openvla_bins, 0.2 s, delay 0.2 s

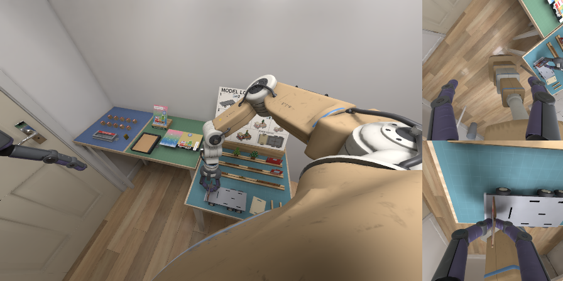R -7 230 663, -4 84 54, 97 16 -17, 0, tips 0 -6 145, 0 8 146. L -343 86 272, 0 67 74, 81 -44 39, 126, tips 0 75 146, 0 -74 147. Base. Head -36 48. Camera 1567, 0 -67 -75

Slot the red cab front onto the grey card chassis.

129 129 128 128 128 128 0 128 128 128 128 128 128 128 128 128 128 128 128 255 128 128 128 128 128 128 128 128 128 128 128
